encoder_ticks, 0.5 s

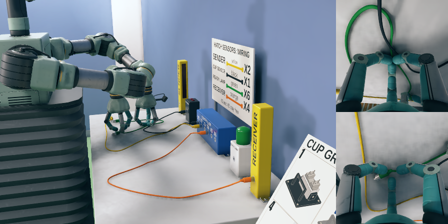R joints 75 -16 -96 87 107 -105 161, 346 194 11, 3 2 -100, 91 -41 2, 22, tips 0 -19 133, 16 9 132, -17 9 132. L joints 92 47 -116 105 -118 78 -13, 470 267 0, 0 0 -100, 64 -77 0, 1, tips 0 11 132, 7 -3 132, -7 -4 133. Torso joints 395. Base. Camera 242 -1378 530, 19 94 -27, 98 -20 -3
2905,1870,956,3036,3266,856,3879,22,0,-19,133,16,9,132,-17,9,132,3090,2582,732,3240,710,2938,1895,1,0,11,132,7,-3,132,-7,-4,133,395,0,0,2048

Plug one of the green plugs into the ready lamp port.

2882,1872,957,3031,3244,851,3875,23,0,-19,133,16,9,132,-17,10,132,3090,2582,731,3239,710,2938,1895,0,0,11,132,5,-3,131,-6,-3,132,395,0,0,2048
